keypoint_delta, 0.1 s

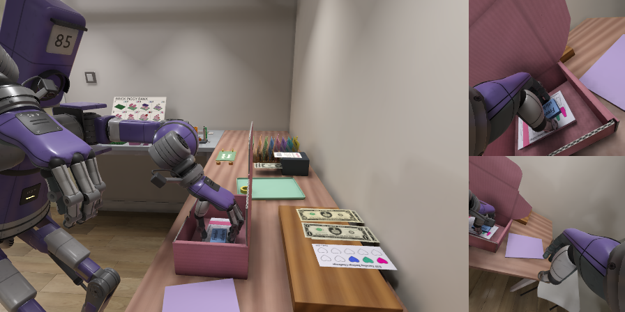R -223 170 317, 0 100 0, 94 0 -35, 30, tips 15 25 124, 21 69 125, 4 69 125, -12 70 122. L -39 343 509, 0 100 0, -100 0 10, 47, tips 15 -15 125, 21 -77 125, 4 -76 125, -13 -77 122. Base. Camera 1170, 0 29 96, 100 0 0

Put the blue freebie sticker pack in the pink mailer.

R500500500495500502504499499t500500500i500500500m500500500r500500500 L501471517504500502495500499t500498500m500501500r500500500 B500500500
